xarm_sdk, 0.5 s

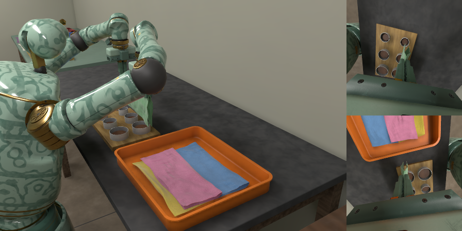R 497 -128 203, -1 0 -100, -100 0 1, 2. L 503 125 204, -2 0 -100, 100 -1 -2, 2. Base. Camera 55 -1114 606, 44 80 -41, 87 -50 -4
right.set_servo_cartesian([496.8, -127.9, 203.2, 179.4, 0.0, -90.1])
right.set_gripper_position(18)
left.set_servo_cartesian([503.4, 125.2, 204.3, -178.7, -0.1, 89.4])
left.set_gripper_position(19)
base.move(0.0, 0.0, 0.0)

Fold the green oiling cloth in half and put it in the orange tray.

right.set_servo_cartesian([497.8, -127.9, 202.9, 179.4, -0.1, -90.2])
right.set_gripper_position(28)
left.set_servo_cartesian([503.5, 126.6, 203.6, -178.6, -0.2, 89.4])
left.set_gripper_position(28)
base.move(-2.2, -143.3, 0.1)
